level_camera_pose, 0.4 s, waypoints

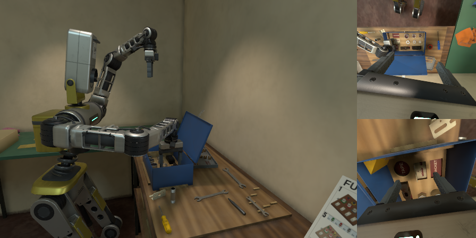R -31 447 951, 0 100 1, -94 0 -35, 84. L -153 13 1135, 0 100 0, -6 0 100, 110. Base. Camera 549, 0 22 98, 100 -2 0
R492612488500600501406500465084 L462503534500600500494500600110 B500500500

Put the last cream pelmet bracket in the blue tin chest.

R487597471500600500412500453084
